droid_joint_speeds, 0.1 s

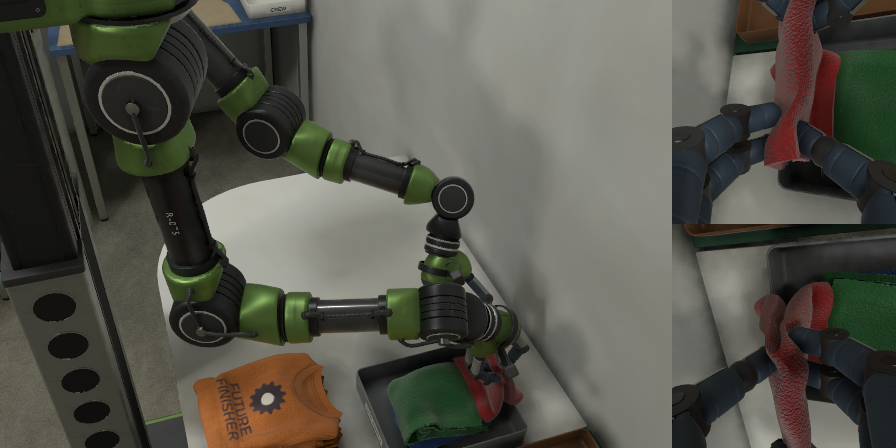R joints 21 -1 98 28 -46 150, 564 -344 162, 28 5 -96, -96 0 -28, 4, tips 0 -10 142, 12 11 144, -12 11 144. L joints -35 36 46 34 -85 12, 565 -247 165, 32 -58 -75, -92 0 -39, 3, tips 0 11 143, 12 -10 145, -12 -9 144. Torso joints 768. Base. Camera 62 -1002 1152, 23 72 -65, 95 -30 0

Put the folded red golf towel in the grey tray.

[0.09, -0.17, 0.08, 0.19, 0.07, -0.21, 1.00, 0.000, 0.000, 0.000, 0.000, 0.000, 0.000, 0.000, 0.000, 0.000, -0.08, -0.23, 0.30, -0.04, 0.04, 0.08, 1.00, 0.000, 0.000, 0.000, 0.000, 0.000, 0.000, 0.000, 0.000, 0.000, 0.000, 0.000, 0.000, 0.00]
